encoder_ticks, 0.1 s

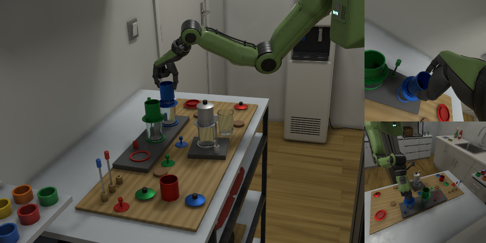R joints 27 19 91 -87 29, 601 -334 183, 0 0 -100, 84 -54 0, 31, tips 15 14 124, 15 76 126, 7 45 65, -10 42 58. Torso joints 845. Base. Camera 673 1111 709, -7 -90 -42, -99 11 -6
2359,2267,3089,1059,2376,31,15,14,124,15,76,126,7,45,65,-10,42,58,845,0,0,2048

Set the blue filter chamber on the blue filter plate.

2360,2266,3080,1067,2376,16,15,23,124,16,68,125,7,45,65,-10,41,59,845,0,0,2048
